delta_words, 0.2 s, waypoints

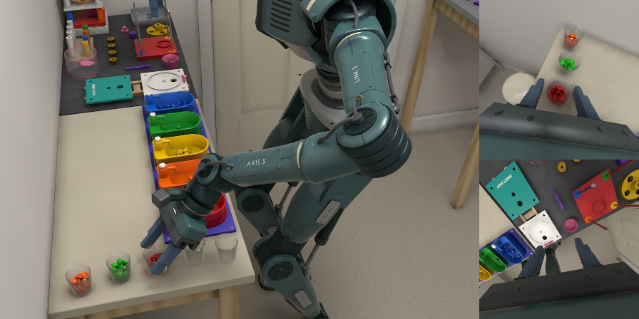R -235 592 1419, 0 100 0, 7 0 100, 60. L -165 758 652, -60 75 -26, -39 0 92, 57. Base. Camera 801, 0 63 78, 100 0 0

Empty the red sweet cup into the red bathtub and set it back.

R right 0 L down 4 B500500500
